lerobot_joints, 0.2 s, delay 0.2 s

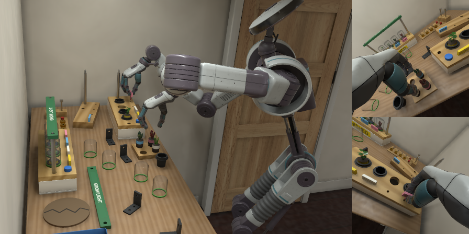R joints 57 23 -3 101 38 -97 -11, 775 -291 999, 0 1 -100, 91 41 1, 4, tips 21 44 153, 34 68 155, 9 71 154. L joints 130 41 -117 135 54 -87 121, 574 109 1005, 1 -1 -100, -92 -39 0, 46, tips 21 -25 153, 34 -91 155, 9 -92 154. Torso joints 479. Base. Camera 327 1684 1732, 8 -92 -39, -99 -13 9
{"right_j1.pos": 57.2, "right_j2.pos": 23.3, "right_j3.pos": -2.6, "right_j4.pos": 101.3, "right_j5.pos": 38.4, "right_j6.pos": -96.7, "right_j7.pos": -10.8, "right_grip.pos": 4, "right_thumb_x.pos": 21.1, "right_thumb_y.pos": 44.4, "right_thumb_z.pos": 153.2, "right_index_x.pos": 34.3, "right_index_y.pos": 67.9, "right_index_z.pos": 155.0, "right_middle_x.pos": 9.2, "right_middle_y.pos": 70.5, "right_middle_z.pos": 154.3, "left_j1.pos": 129.9, "left_j2.pos": 41.0, "left_j3.pos": -117.1, "left_j4.pos": 134.8, "left_j5.pos": 54.2, "left_j6.pos": -87.0, "left_j7.pos": 121.4, "left_grip.pos": 38, "left_thumb_x.pos": 21.2, "left_thumb_y.pos": -25.3, "left_thumb_z.pos": 153.4, "left_index_x.pos": 33.7, "left_index_y.pos": -90.9, "left_index_z.pos": 154.8, "left_middle_x.pos": 9.0, "left_middle_y.pos": -91.5, "left_middle_z.pos": 154.2, "t1.pos": 479.3, "forward.pos": 0.0, "left.pos": 0.0, "turn_left.pos": 0.0}

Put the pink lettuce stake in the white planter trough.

{"right_j1.pos": 56.8, "right_j2.pos": 23.3, "right_j3.pos": -2.6, "right_j4.pos": 101.0, "right_j5.pos": 38.5, "right_j6.pos": -96.4, "right_j7.pos": -11.4, "right_grip.pos": 0, "right_thumb_x.pos": 22.2, "right_thumb_y.pos": 55.6, "right_thumb_z.pos": 150.1, "right_index_x.pos": 32.8, "right_index_y.pos": 61.5, "right_index_z.pos": 152.8, "right_middle_x.pos": 8.2, "right_middle_y.pos": 64.8, "right_middle_z.pos": 152.3, "left_j1.pos": 128.5, "left_j2.pos": 44.0, "left_j3.pos": -118.7, "left_j4.pos": 138.8, "left_j5.pos": 53.3, "left_j6.pos": -91.3, "left_j7.pos": 127.3, "left_grip.pos": 39, "left_thumb_x.pos": 21.4, "left_thumb_y.pos": -25.0, "left_thumb_z.pos": 153.4, "left_index_x.pos": 33.9, "left_index_y.pos": -91.6, "left_index_z.pos": 154.8, "left_middle_x.pos": 9.0, "left_middle_y.pos": -91.6, "left_middle_z.pos": 154.2, "t1.pos": 482.3, "forward.pos": 0.1, "left.pos": -0.2, "turn_left.pos": 0.0}
